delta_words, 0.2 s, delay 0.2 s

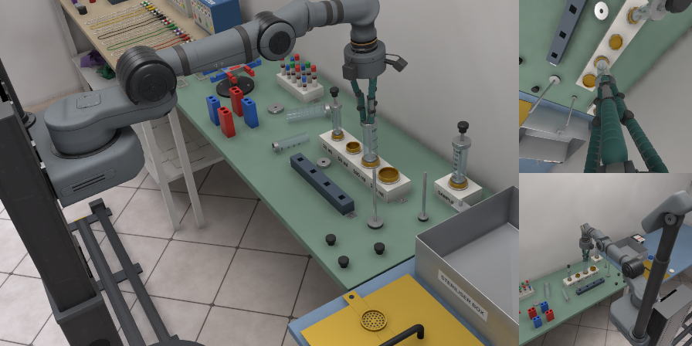R 171 871 1337, 3 100 1, -28 0 96, 14. Base. Camera 1069, -8 60 79, 99 13 0

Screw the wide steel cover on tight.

R right 1 up 4 tipleft 1 open 1 B500500500
